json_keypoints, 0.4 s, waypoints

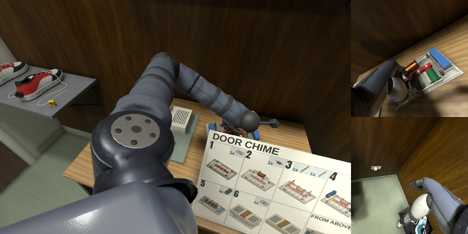R 628 -229 1203, 0 0 -100, 100 0 0, 96, tips 15 -12 123, 21 106 124, 4 106 125, -13 107 122, -28 104 102. L 486 428 823, 2 1 -100, -40 -92 -1, 15, tips 15 -26 125, 15 -67 125, 7 -43 74, -10 -40 66, -21 -39 59. Head 69 45. Camera 76 73 1408, 26 66 -71, 93 -36 0
{"right": {"points": [627.6, -229.3, 1322.9, 569.9, -229.1, 1202.8, 685.9, -229.0, 1203.1], "thumb": [14.9, -12.0, 123.1], "index": [21.1, 105.6, 124.2], "middle": [3.9, 106.3, 125.3], "ring": [-12.5, 106.7, 121.6], "little": [-28.1, 104.4, 102.2]}, "left": {"points": [483.7, 427.0, 943.0, 478.9, 411.9, 822.8, 492.8, 443.5, 823.2], "thumb": [14.8, -25.7, 124.6], "index": [15.0, -67.4, 125.2], "middle": [6.6, -43.2, 73.9], "ring": [-10.0, -40.1, 66.0], "little": [-21.3, -39.4, 59.1]}, "head": [1.203, 0.786]}

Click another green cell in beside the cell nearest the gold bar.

{"right": {"points": [630.8, -227.1, 1322.0, 572.8, -227.1, 1202.1, 688.8, -227.1, 1202.0]}, "left": {"points": [484.1, 428.5, 964.5, 477.7, 412.4, 844.5, 491.6, 443.8, 844.5], "thumb": [15.3, -25.6, 124.3], "index": [15.0, -67.8, 125.3], "middle": [6.5, -43.3, 74.1], "ring": [-10.1, -40.1, 65.9], "little": [-21.0, -39.4, 59.1]}, "head": [1.201, 0.786]}
